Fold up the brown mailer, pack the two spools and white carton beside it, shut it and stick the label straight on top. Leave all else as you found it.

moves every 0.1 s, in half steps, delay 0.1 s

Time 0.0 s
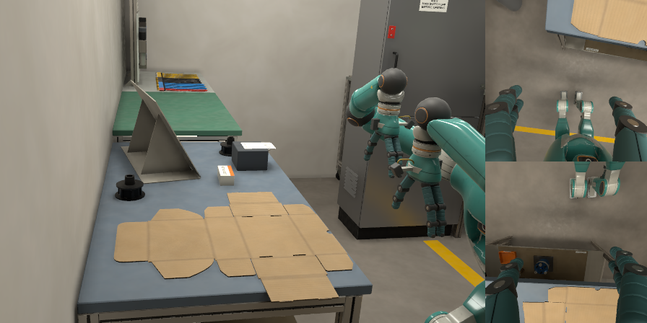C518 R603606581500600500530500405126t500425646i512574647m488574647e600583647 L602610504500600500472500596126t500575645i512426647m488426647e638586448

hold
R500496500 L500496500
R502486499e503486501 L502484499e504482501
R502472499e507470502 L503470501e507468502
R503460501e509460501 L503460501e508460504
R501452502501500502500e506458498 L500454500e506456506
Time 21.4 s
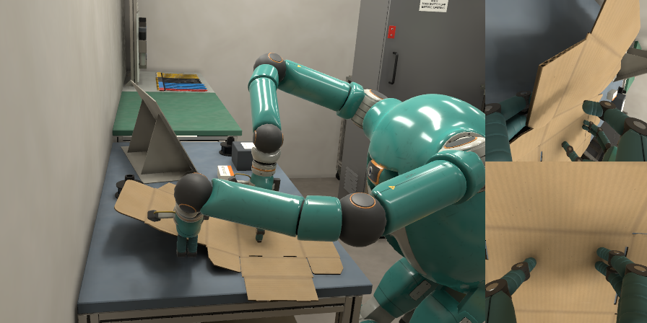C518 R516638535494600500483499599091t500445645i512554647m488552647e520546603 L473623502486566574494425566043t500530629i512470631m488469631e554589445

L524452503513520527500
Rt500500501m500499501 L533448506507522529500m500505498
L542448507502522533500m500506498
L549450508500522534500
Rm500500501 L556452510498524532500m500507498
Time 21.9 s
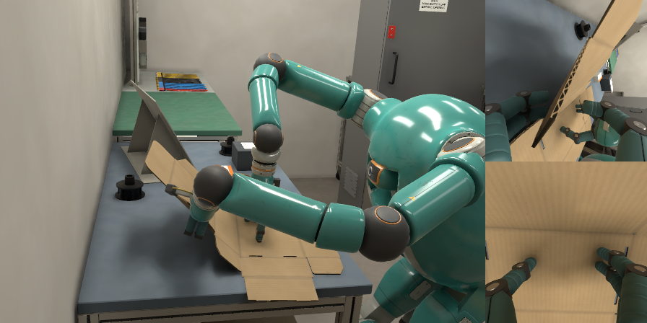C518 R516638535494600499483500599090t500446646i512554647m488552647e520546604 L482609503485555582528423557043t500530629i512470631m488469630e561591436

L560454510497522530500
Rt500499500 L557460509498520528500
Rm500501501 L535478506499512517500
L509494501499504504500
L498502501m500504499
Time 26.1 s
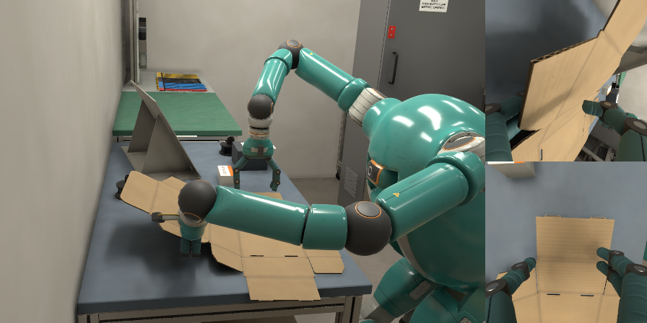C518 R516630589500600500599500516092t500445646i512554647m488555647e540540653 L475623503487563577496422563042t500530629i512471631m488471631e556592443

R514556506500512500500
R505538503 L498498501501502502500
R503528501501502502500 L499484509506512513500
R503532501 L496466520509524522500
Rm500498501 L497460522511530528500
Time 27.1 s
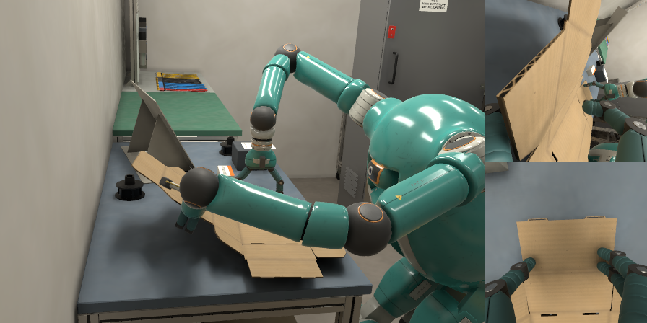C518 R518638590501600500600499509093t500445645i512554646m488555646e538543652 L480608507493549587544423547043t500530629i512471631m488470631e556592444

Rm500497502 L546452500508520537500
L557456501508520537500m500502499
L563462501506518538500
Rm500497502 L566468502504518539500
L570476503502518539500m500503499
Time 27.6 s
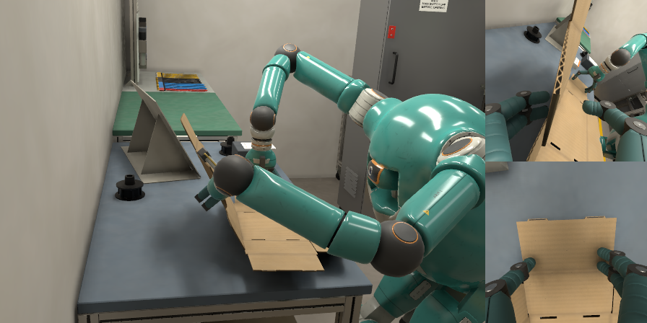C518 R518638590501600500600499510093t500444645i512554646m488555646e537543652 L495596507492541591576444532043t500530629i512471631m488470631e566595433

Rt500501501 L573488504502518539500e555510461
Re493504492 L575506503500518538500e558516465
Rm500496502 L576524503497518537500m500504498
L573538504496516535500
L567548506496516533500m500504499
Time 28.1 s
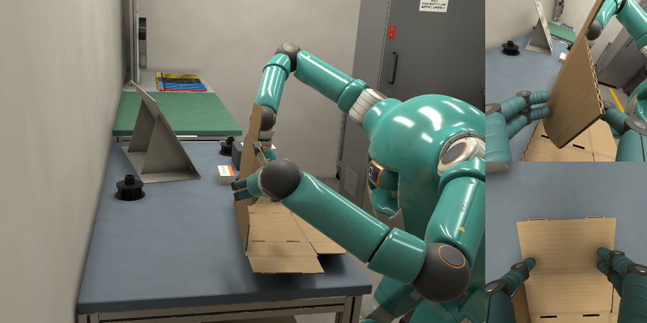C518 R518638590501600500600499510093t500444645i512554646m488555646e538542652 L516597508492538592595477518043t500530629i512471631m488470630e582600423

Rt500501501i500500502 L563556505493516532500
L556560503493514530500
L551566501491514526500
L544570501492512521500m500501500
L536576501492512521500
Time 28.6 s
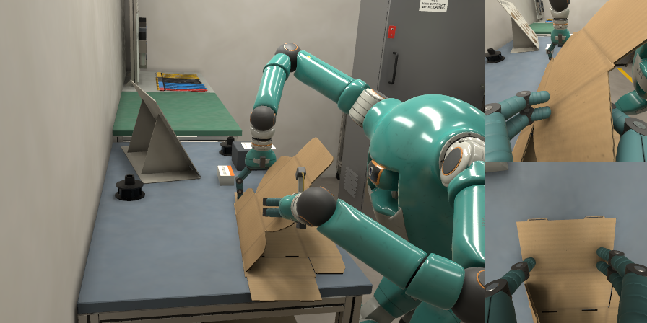C518 R518638589501600500600499510093t500444646i512554647m488554647e538542652 L532613508492542591600506506042t500530629i512471631m488472630e598608419

L529576499492512521500e539526502
L516554499495508510500m500502501e521514502
Ri500501501m500496501 L499526496
Rt500502500 L465490494495494478500
L431460493494486462500m500505501
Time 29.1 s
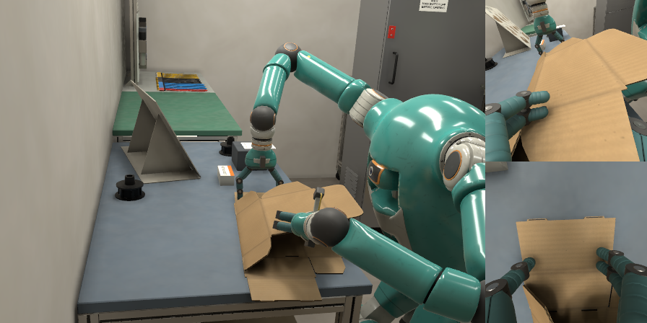C518 R519638589501600500600499510093t500444646i512553647m488554647e537542652 L538622509491543590598521499044t500531630i512471631m488469630e606613419

Rm500497501 L408446494494480454500t500499500
L401446498495474451500m500503500
Rt500502501i500501501 L398462501492470450500m500499500
L396480504490468449500
L398498503489466447500
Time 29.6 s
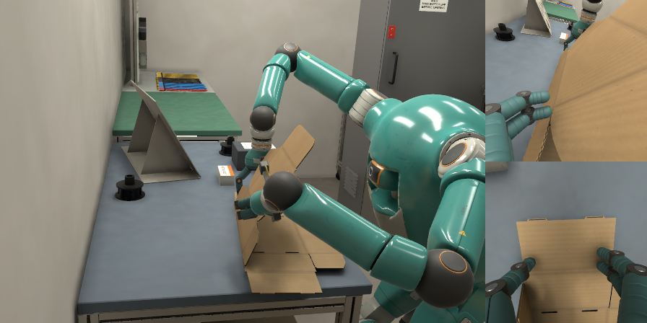C518 R518638589501600500600499510093t500444645i512554647m488555647e538542652 L514610507493552585596480520041t500530630i512471631m488473631e584603423

Rm500496501 L403510497492464448500m500498500
Ri500501501 L412522482492462450500m500499500
Rt500502500 L429528468492460450500
Rm500495501 L470514459492452461500
R501528502499498504500t500505500i500496501m500493501 L511498457490444474500
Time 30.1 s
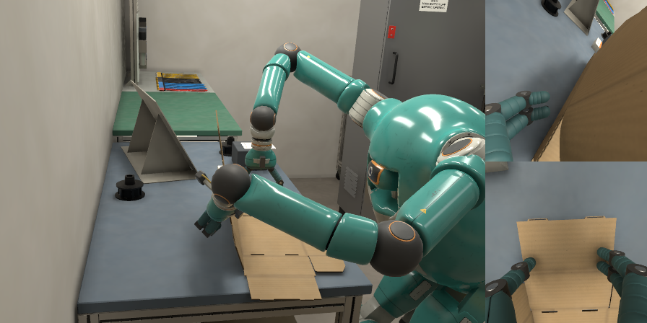C518 R518638589501600500600499510093t500445645i512555646m488555646e538542652 L493614503493561579565443550042t500530630i512471631m488471631e566595433

R502502499501478504500t500505500i500490500m500488500 L537490459489440478500e572456437
R504472494501454504500i500495500m500489500 L544490467489442478500e572446443
R505450475500442506500i500496500m500495500 L547488477491444478500e564444457
R510444459499440504500i500496500m500498500 L553490483491442478500e557446467
R510450446501442504500t500501500 L557492488491442480500e549442476
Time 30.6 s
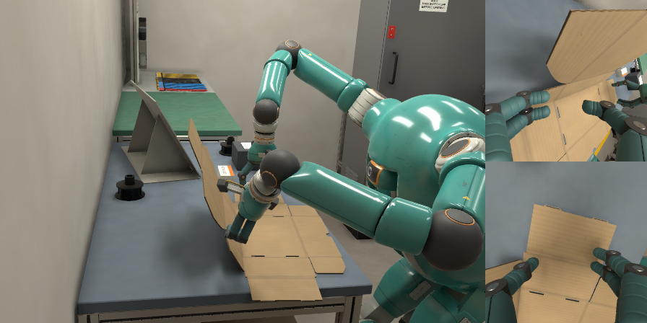C518 R519631586499600501590501543080t500450645i512548647m488545647e538540651 L503611493468573560516441579042t500530630i512471631m488471631e582584419

R510458440503442503500t500503500 L558496496491444478500
R508462439503442501500t500505500 L556494503491444478500
R505464437503442501500t500511500i500492500m500492500 L555494508491442478500
R503468436503442501500t500502500i500499500m500499500 L554498512491442478500
R500472433501442502500t500507500i500495500m500495500e484484444 L550500520493442477500
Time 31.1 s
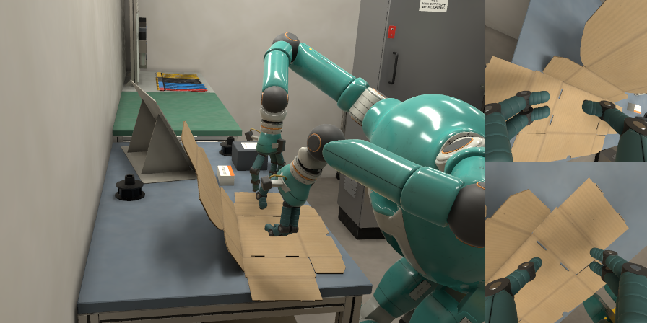C518 R522619569496600501554501584068t500457645i512542647m488542647e534534640 L518610492458585532461452578042t500530630i512471631m488471631e590571415

R491480433501442502500t500497500i500503500m500503500e484490442 L544500532493442477500
R484484431503440501500i500503500m500503500e480498443 L539502542490442476500
R481490433503440501500e479504440 L528506550490442476500
R480492437503446501500 L519508553491442478500
R486496463500468500500 L516508556491442478500e404488587
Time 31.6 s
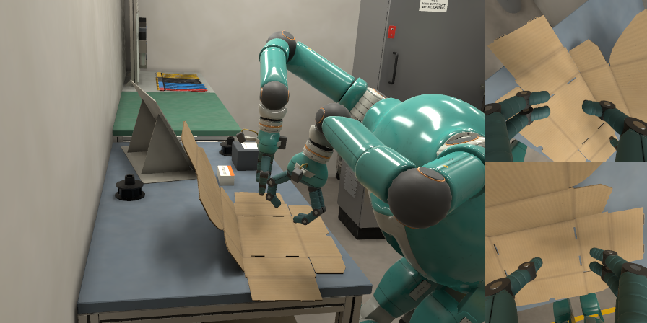C518 R518614551495600500501500600071t500455645i512544647m488544647e529532623 L529611501468595503417470547042t500530630i512471631m488471631e571570426

R496500487498488501500 L515508552491446480500e424468585
R500500500498498501500 L508504533494466487500e460472551
hold
L502502499
hold
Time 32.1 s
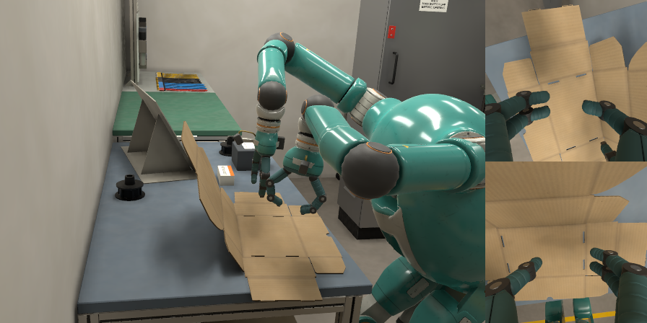C518 R517614547495600499491500600072t500455645i512544647m488544647e528533619 L532612510480597489404483520042t500530630i512471631m488471631e555565442

L500500500500500500500 B499501499
B491505492
B478512481
B466519471
B462522467
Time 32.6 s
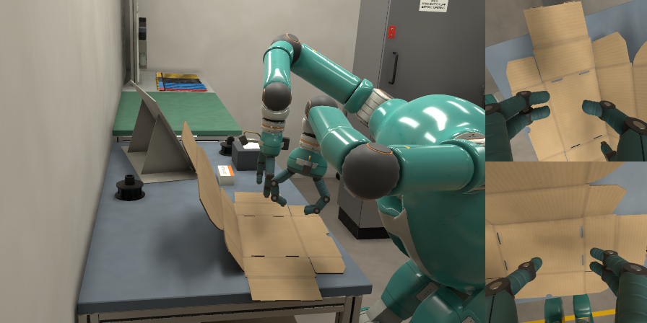C518 R521615549495600499494500600072t500455645i512544647m488544647e534533621 L534612511481598490404483523042t500530630i512471631m488471631e557565443

B465520469
B477513479
hold
hold
hold
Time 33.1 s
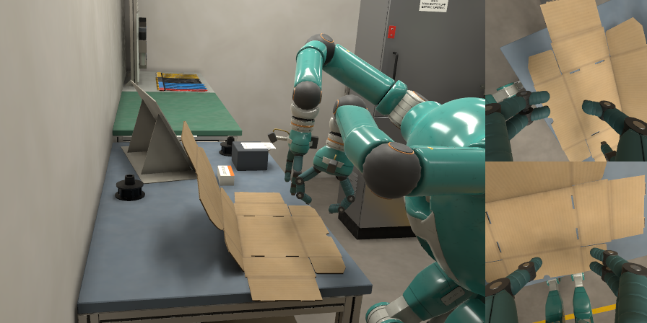C518 R538614553494600500503500600072t500455645i512544647m488544647e557533623 L548612513479597492407482531042t500530630i512471631m488471631e563565444

hold
hold
hold
hold
R471524480500496500500t500498500i500502500m500502500 L511514513500498500500
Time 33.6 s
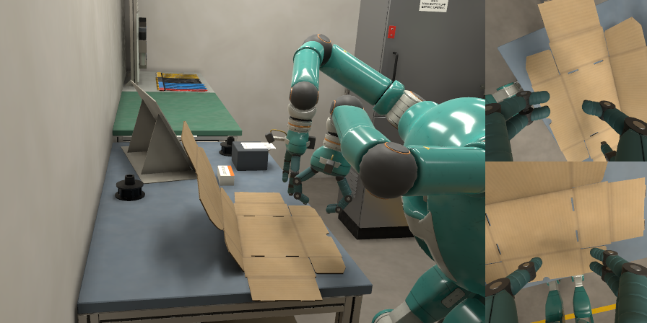C518 R537614553495600500503500600072t500455645i512544647m488544647e556533623 L547612514479597491407483531042t500530630i512471631m488471631e563565444

R445548459500492500500t500490500i500510500m500510500 L522526524502496499500
R434560452502492499500m500510500 L526534528502494499500
R434558450500492500500 L526532528502494499500
R436558451501490502500 L526532529502494499500
R441556454501490502500e481544441 L526532529502494499500
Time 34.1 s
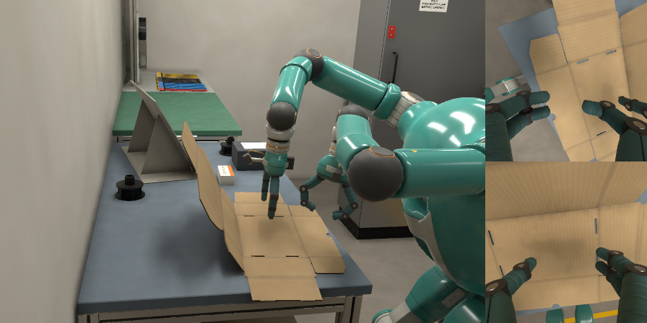C518 R522627542496600500496500600091t500446645i512553647m488553647e548542611 L553619520480598492405483527042t500530630i512471631m488471631e559569449

R461552470 L526532529502496499500
R486548490 L526532529504496499500
R498540501 L526530529504494499500
R501532502 L526528528502494499500
R501526502 L516520516
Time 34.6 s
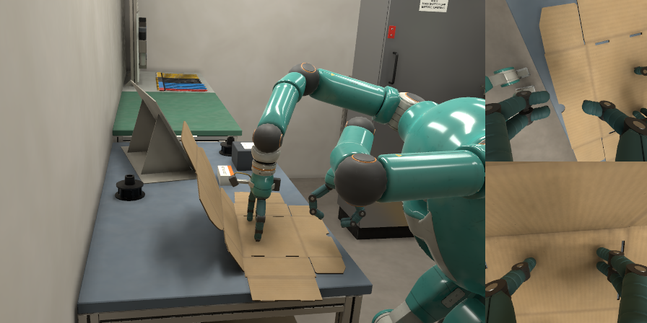C518 R516639536495600500493500600092t500445645i512554647m488555646e545552602 L561628528481598492404483521042t500530630i512471631m488471631e556575458

hold
hold
R499526504t500498501
Rm500498502
hold
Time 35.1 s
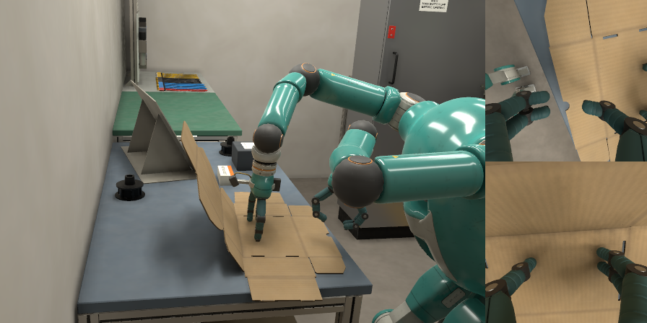C518 R516639536495600499493500600092t500446645i512554647m488555646e545552602 L562630529481598492404483521042t500530630i512471631m488471631e555577461

Rm500498502 L494500500
Rt500498500m500498502
L494500500
Rm500497502
Rt500497500
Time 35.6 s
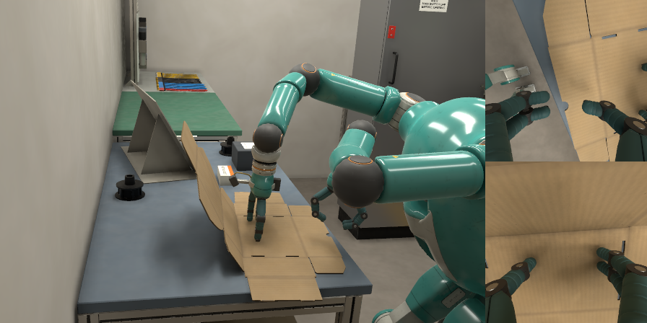C518 R516639536495600500493500600092t500445645i512554647m488555646e545552602 L561630529481598493404483521042t500530630i512471631m488471631e555577461

hold
L496508499502500499500
L491520499506500498500
L489530499510500497500
L491536499516500497500
Rt500497501 L493536498516500497500
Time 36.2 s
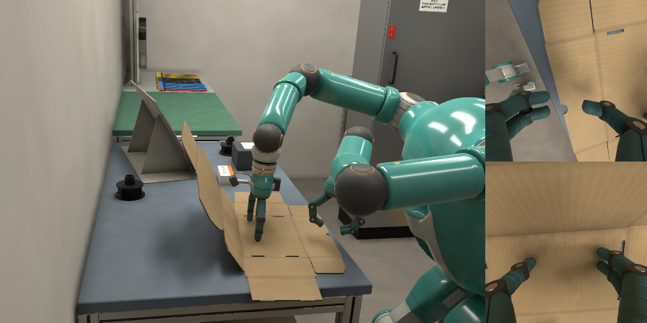C518 R516638536495600500493500600092t500445645i512554647m488555647e545552602 L560634530482598498403483520042t500530630i512471631m488471631e556580458

Rm500497502 L493532498
L489524499
L480512498
Rm500497501 L474502498498500501500
Rt500497500 L477500499496500501500e496486506
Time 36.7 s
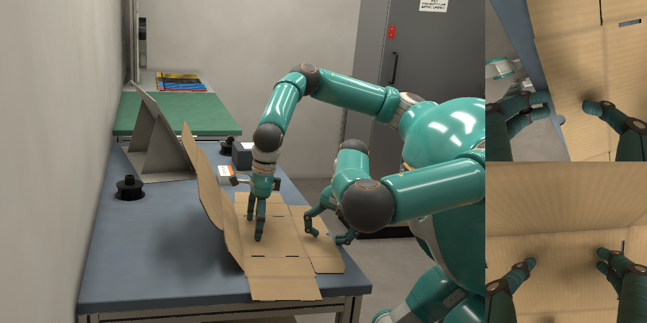C518 R516638536495600500493500600092t500445646i512554647m488554647e545552602 L557640529483599503403483519042t500530630i512470631m488471631e559585453

L481498500487500504500
L485496500473500507500i500505500
L489494504461500508500i500508499e469468586
L491492505457500510500i500510498e471444600
Rt500497499 L492492501461486510500i500512497e480428595
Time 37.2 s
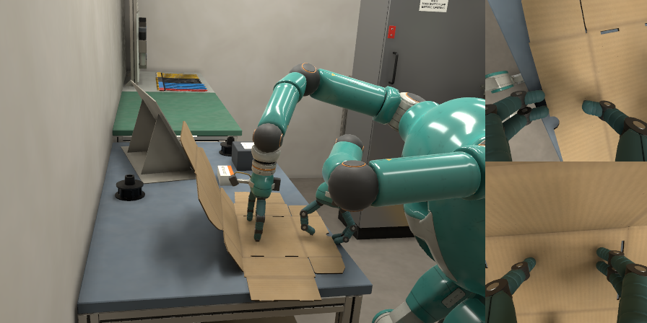C518 R516638536495600500493500600092t500445646i512554647m488554647e545552602 L555639529479596481404483522046t500530630i512464633m488469631e554580464

L489494493472460511500i500513496m500502499e491426576
L488496489483442512500i500512496m500503499e499430563
Rt500498500 L494498487488438510500i500502500e504432545
L497494490492444513500i500497501m500508499e505452534
L496486493493454523500i500495502m500509498e505470534
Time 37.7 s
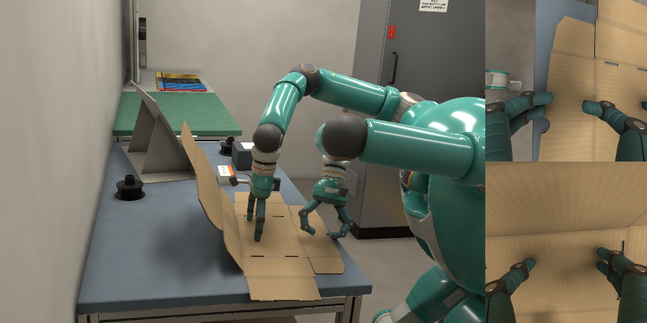C518 R516639536495600500493499600092t500444645i512554647m488554646e545552601 L555637527485588454404476485043t500530630i512476629m488465632e552562483

L497480497491468532500m500511497e508458539
L494474500494482540500m500513496e516442550
L488472502495494544500i500499500m500515496e517448545
L487478500496500545500m500517495e510476539
L481478500498508545500m500518494e508488531
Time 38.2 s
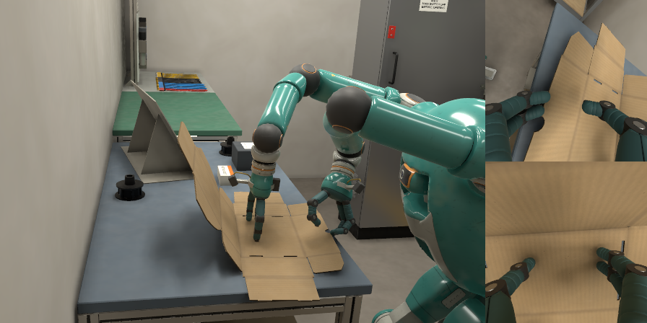C518 R515639536494600500493500600093t500444645i512554647m488554646e544552602 L556631526467578446421446471046t500530630i512471631m488462632e555550494

L477482501498518540500m500519494e507490527
Rt500500501 L475492502506532532500m500519494e503490503
L470502499521546521500m500518495e502476460
L467502496532554502500e501474399
Rt500502501m500495502 L456484495533552485500m500510501e516462346
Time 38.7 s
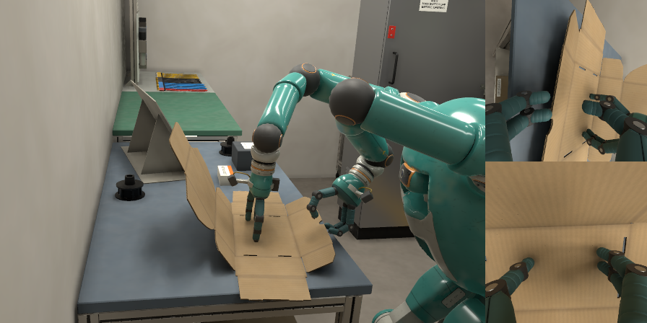C518 R515639537494600500493500600095t500442645i512554647m488556646e544552602 L552629527435570469430430487039t500530630i512471631m488477625e556546495

L451472492525540473500e534458338
Rt500503501m500494502 L453466492515520468500m500502502
Rt500503500m500493501 L448466489506506467500m500500502
R508528504t500504500i500499500m500496501 L443474485504500467500m500499502
Rt500508500i500495500m500495500 L440486477505500475500m500499501
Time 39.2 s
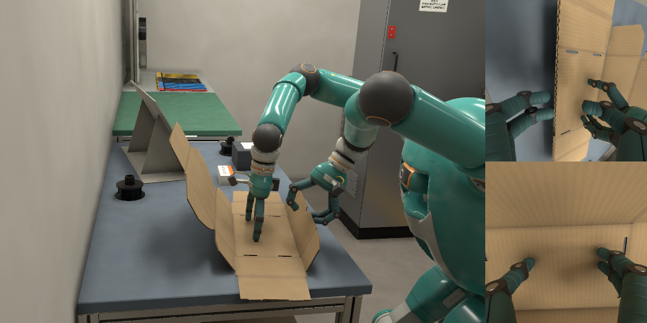C518 R515638536494600500493500600095t500443646i512554647m488556646e545552602 L540622525453588496412453495038t500530630i512471631m488477630e563538462

Rt500512501i500493501m500492501 L441500466m500499500e513508462
Rt500510501i500495500 L445510459500500500500m500499500
Rt500507501i500499500m500492501 L451516459499500504500
Rt500505501i500501500m500493501 L457524465499500504500m500500499
Ri500502500m500494501 L462530479
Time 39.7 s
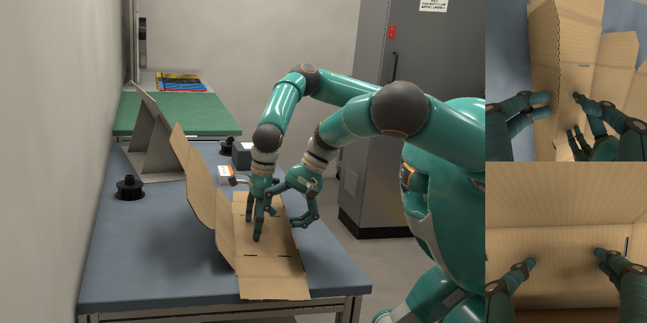C518 R515639536494600499493500600092t500444645i512549647m488558646e544552602 L527623517459591498409459494041t500530630i512471631m488472631e566541451

R508526506501500497500t500503500i500503500 L479520492
Rm500495501 L515492500499498498500m500500501
Rt500502500 L543474503501498496500m500499501
Ri500504500 L558472505500500494500e517470495
L561482506499500492500
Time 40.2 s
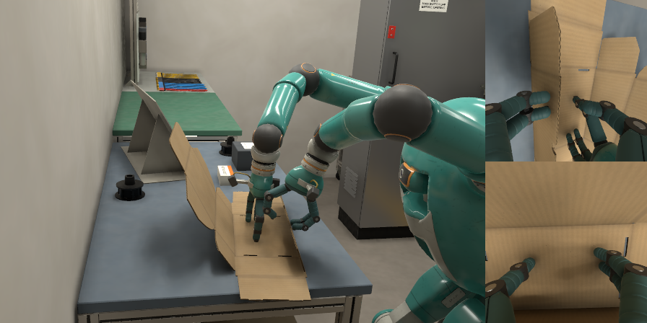C518 R515639536494600499493500600092t500444645i512549647m488558645e545552602 L530622515460592498408460493041t500530630i512471631m488471631e567542449

Rm500496501 L559492506501500489500
R508512504t500502501 L550488505501500489500
R508486504 L539466504501500491500m500499500
R509462516499512498500t500502501 L519456481501512489500m500499500
R508452537498536501500t500500501i500502500m500499501 L494466437501534489500
